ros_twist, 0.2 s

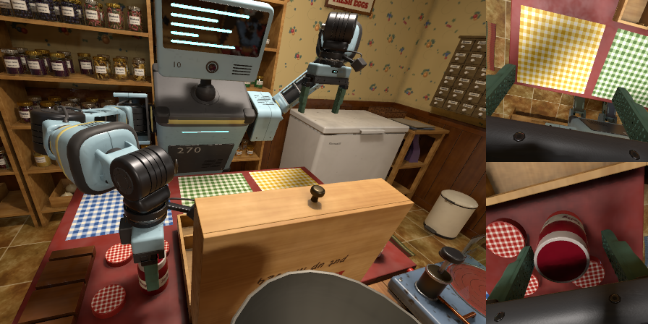R 636 -190 66, 0 0 -100, 100 0 0, 75. L 408 287 321, 0 0 -100, 0 -100 0, 110. Base. Camera 978 -168 468, -83 34 -45, 32 94 11

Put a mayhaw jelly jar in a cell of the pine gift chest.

right_twist: {linear: {x: 0.002, y: -0.001, z: -0.003}, angular: {x: 0.00, y: 0.00, z: 0.00}}
right_gripper: {position: 0.040}
left_twist: {linear: {x: 0.000, y: 0.000, z: 0.000}, angular: {x: 0.00, y: 0.00, z: 0.00}}
left_gripper: {position: 0.110}
cmd_vel: {linear: {x: 0.000, y: 0.000}, angular: {z: 0.00}}
